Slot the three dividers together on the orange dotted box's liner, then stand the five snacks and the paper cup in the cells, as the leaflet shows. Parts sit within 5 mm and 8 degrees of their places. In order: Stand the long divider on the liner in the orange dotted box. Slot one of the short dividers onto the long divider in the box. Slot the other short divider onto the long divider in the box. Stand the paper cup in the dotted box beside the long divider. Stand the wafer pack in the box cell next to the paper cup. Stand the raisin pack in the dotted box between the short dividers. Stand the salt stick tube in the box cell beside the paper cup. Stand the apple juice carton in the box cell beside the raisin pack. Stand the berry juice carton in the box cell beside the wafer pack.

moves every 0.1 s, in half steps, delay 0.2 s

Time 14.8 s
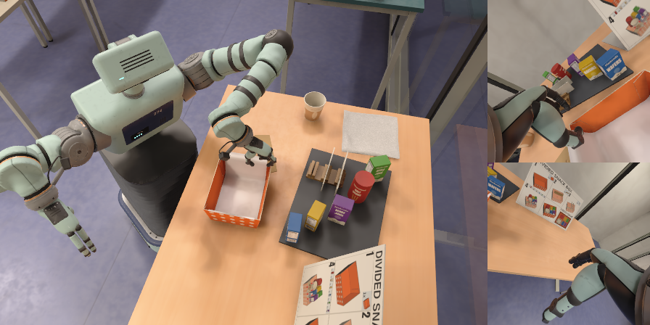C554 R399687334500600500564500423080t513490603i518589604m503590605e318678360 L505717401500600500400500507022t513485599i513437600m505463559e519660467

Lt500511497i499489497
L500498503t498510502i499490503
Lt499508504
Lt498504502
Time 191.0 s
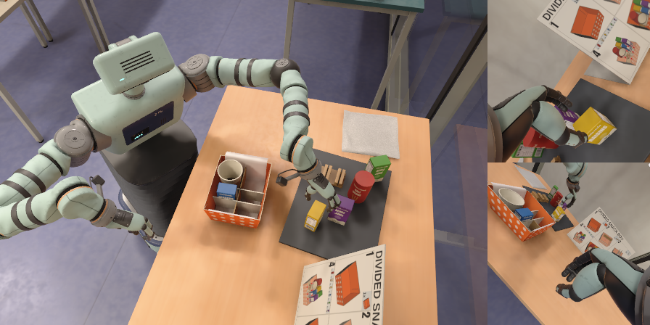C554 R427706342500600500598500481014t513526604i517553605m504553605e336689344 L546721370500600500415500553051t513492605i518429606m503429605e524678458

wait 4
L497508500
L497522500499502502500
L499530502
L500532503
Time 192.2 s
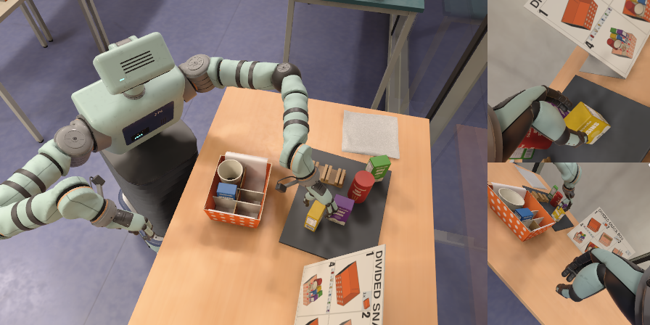C554 R427706342500600500598500481014t513526604i517553605m504553605e336689344 L546730369500600500416500554051t513492605i518429606m503429605e526682458

hold
Lt500495500i500504500m500505500
hold
Li500505500m500505500
Lt500496500i500505500m500505500
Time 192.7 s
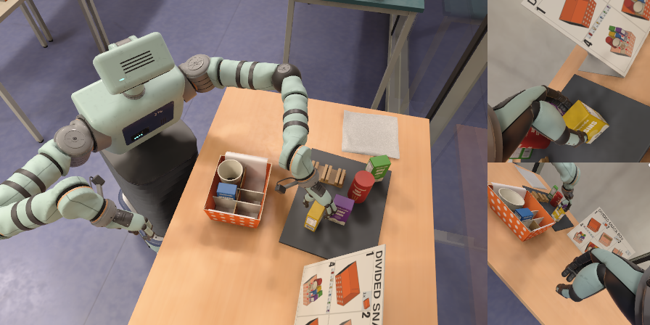C554 R427706342500600500598500481014t513526604i517553605m504553605e336689344 L545731369500600500416500554047t513490605i518430606m503431605e526683458

Lt500496500i500505500m500505500
Lt500496500i500506500m500505500
Lt500496500i500506500m500505500
Lt500496500i500506500m500503500
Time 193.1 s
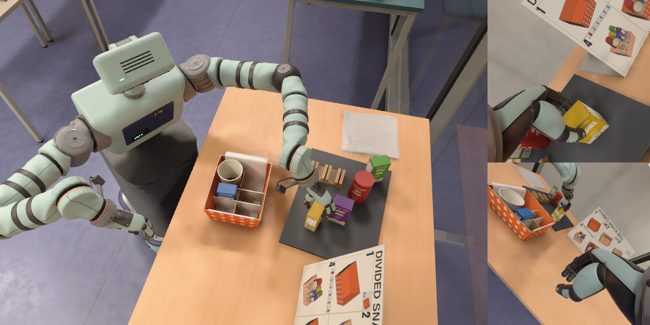C554 R427706342500600500598500481014t513526604i517553605m504553605e336689344 L546731369500600500416500554036t513486605i518436606m503437605e526683458

Lt500497499i500502499m500500499
Lt500492498i500504498m500501499
Lt501488497i500506498m500503499
Lt501489498
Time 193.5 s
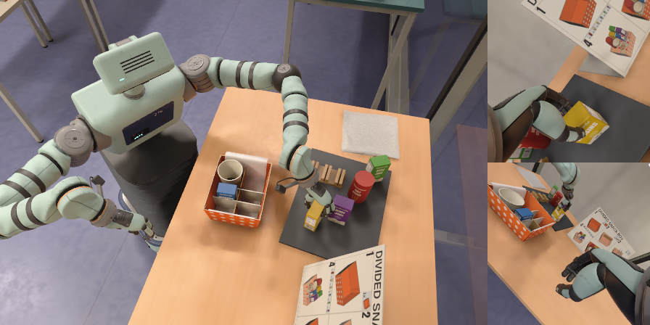C554 R427706342500600500598500481014t513526604i517553605m504553605e336689344 L546731369500600500416500554033t513485605i518439605m503439605e526683458

Li499507499m500504499
hold
hold
L499480502
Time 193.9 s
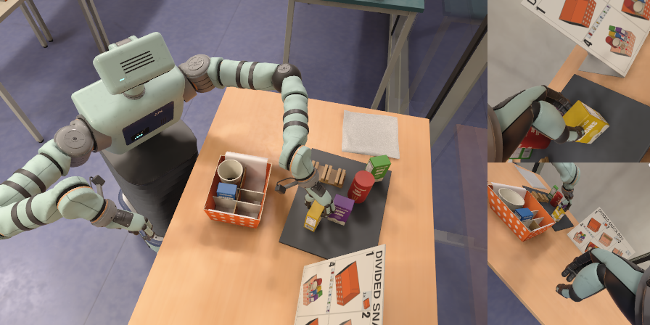C554 R427706342500600500598500481014t513526604i517553605m504553605e336689344 L546731369500600500416500554032t513483604i518439605m503439605e526683458

L497460503500502500500
L485444508501510498500
L470436513500518497500
L460448515500526497500
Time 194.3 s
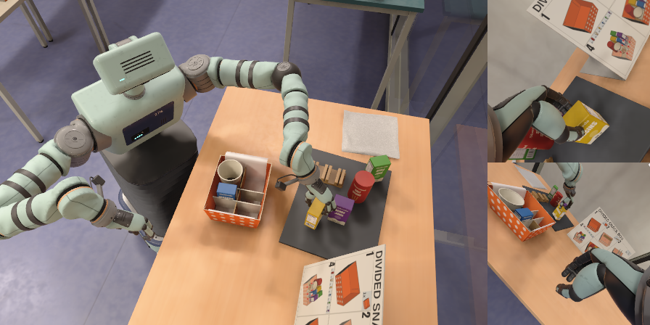C554 R428706342500600500598500481014t513526604i517553605m504553605e336689344 L545726369500600500416500555032t513483604i517439605m503439605e526681458

L453466517501532498500
L450472518501536498500
L450474518501536498500
L449474519503534497500
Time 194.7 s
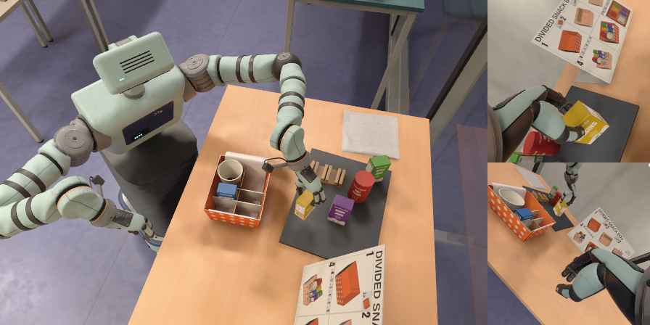C554 R427706342500600500598500481014t513526604i517553605m504553605e336689344 L536716372502600500430501571032t513483604i517439605m503439605e526677463

L449474519503534497500
L449472519503536500500
L449472519503536500500
L452474519501534498500
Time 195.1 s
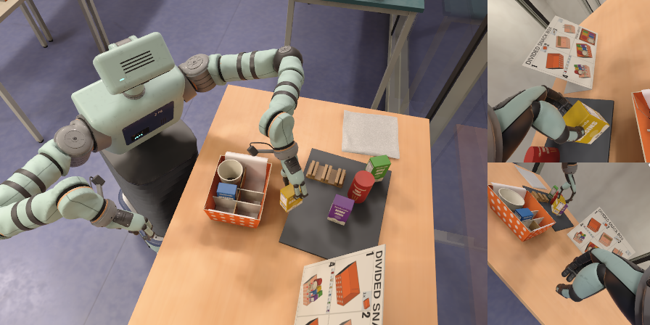C554 R427706342500600500598500481014t513526604i517553605m504553605e336689344 L525711376505600501451502587032t513483604i517439605m503439605e527676469

L452474519501534498500
L449478519501536498500
L449482519501536498500
L449486519501534498500
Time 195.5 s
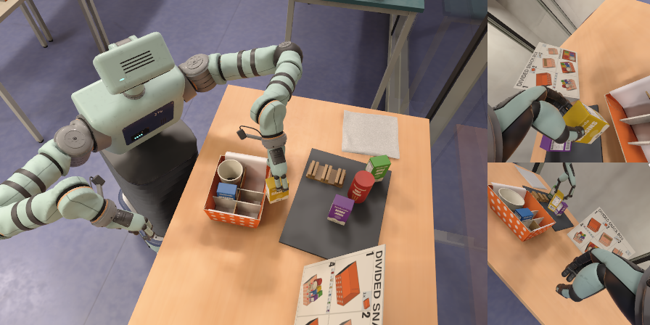C554 R427706342500600500598500481014t513526604i517553605m504553605e336689344 L514706380507600500476501597032t513483604i517439605m503439605e528675472

L450494518501534498500
L450502518501534498500t499490498
L453506517501532498500
L463508515501526498500
